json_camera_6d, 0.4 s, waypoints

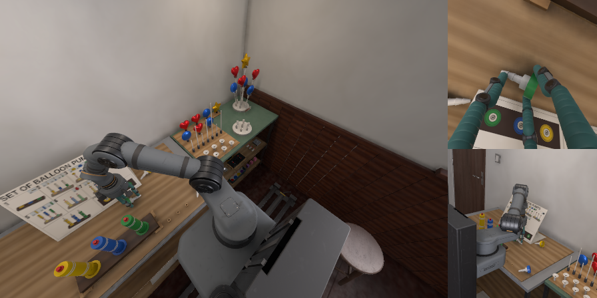R -507 275 818, 0 63 78, 33 73 -59, 58. Base. Camera 848, 0 -63 -78
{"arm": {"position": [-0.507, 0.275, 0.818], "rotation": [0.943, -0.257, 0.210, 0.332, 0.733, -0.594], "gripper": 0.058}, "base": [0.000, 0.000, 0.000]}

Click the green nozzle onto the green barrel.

{"arm": {"position": [-0.506, 0.257, 0.793], "rotation": [0.940, -0.272, 0.204, 0.340, 0.739, -0.581], "gripper": 0.049}, "base": [0.000, 0.000, 0.000]}
